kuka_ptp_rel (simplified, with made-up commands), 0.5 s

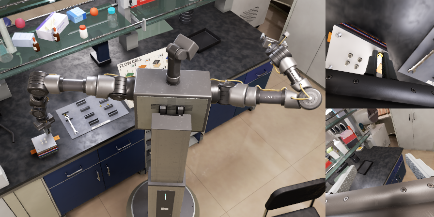R joints 61 113 -19 139 -62 -16 -28, 404 -540 644, 93 -22 -29, -28 -94 -18, 110. L joints 25 98 -94 87 -21 10 -46, 133 731 90, 0 0 -100, 75 -66 0, 11. Torso joints 925. Base. Camera -1045 56 1710, 65 -1 -76, 3 -100 3

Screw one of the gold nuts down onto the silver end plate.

R: PTP_REL {A1 0.09, A2 0.02, A3 -0.03, A4 0.06, A5 -0.03, A6 0.01, A7 0.03}
L: PTP_REL {A1 -1.95, A2 -0.01, A3 1.32, A4 0.14, A5 0.76, A6 -0.08, A7 -57.14}
L: GRIP(9.0)
